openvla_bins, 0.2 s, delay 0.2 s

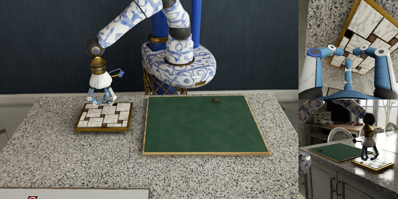R -192 13 1139, 5 83 55, -8 56 -83, 26, tips 0 -21 132, 18 10 133, -18 10 133. Base. Camera 694, -5 -82 -56

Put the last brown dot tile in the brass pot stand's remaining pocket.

166 126 128 128 128 128 46 128 128 128 128 128 128 128 128 128 128 128 128
